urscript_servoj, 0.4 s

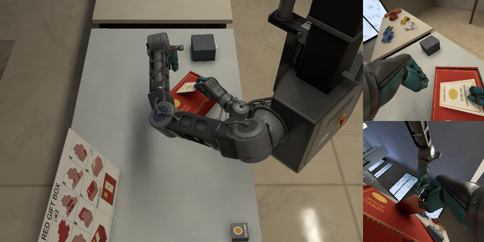R joints 8 22 -59 111 -76 -64 79, 495 -37 149, 86 -12 -50, 51 8 85, 0, tips 15 40 123, 24 51 125, 6 51 123, -10 43 56. L joints 65 12 -60 64 72 -70 -4, 621 -29 177, -24 -5 -97, -63 76 12, 0, tips 14 -39 124, 21 -48 125, 4 -49 125, -13 -51 122. Torso joints 366. Base. Camera -315 910 1416, 44 -46 -77, -72 -70 1
servoj([0.1440, 0.3781, -1.0363, 1.9344, -1.3321, -1.1237, 1.3806]) # right
rq_move(255) # right
set_thumb([0.015, 0.040, 0.123]) # right
set_index([0.024, 0.051, 0.125]) # right
set_middle([0.006, 0.051, 0.123]) # right
set_ring([-0.010, 0.043, 0.056]) # right
servoj([1.1367, 0.2094, -1.0543, 1.1208, 1.2502, -1.2235, -0.0661]) # left
rq_move(255) # left
set_thumb([0.014, -0.039, 0.124]) # left
set_index([0.021, -0.048, 0.125]) # left
set_middle([0.004, -0.049, 0.125]) # left
set_ring([-0.013, -0.051, 0.122]) # left
set_torso([0.366])
set_base([0.000, 0.000, 0.0000])

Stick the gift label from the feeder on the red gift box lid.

servoj([0.1175, 0.3935, -1.0705, 1.8708, -1.4469, -1.1453, 1.5097]) # right
set_thumb([0.016, 0.050, 0.120]) # right
set_index([0.022, 0.045, 0.122]) # right
set_middle([0.006, 0.046, 0.121]) # right
servoj([1.1371, 0.2088, -1.0543, 1.1198, 1.2501, -1.2234, -0.0664]) # left
set_thumb([0.014, -0.043, 0.122]) # left
set_index([0.022, -0.050, 0.125]) # left
set_ring([-0.013, -0.051, 0.121]) # left
set_base([0.000, 0.000, -0.0001])
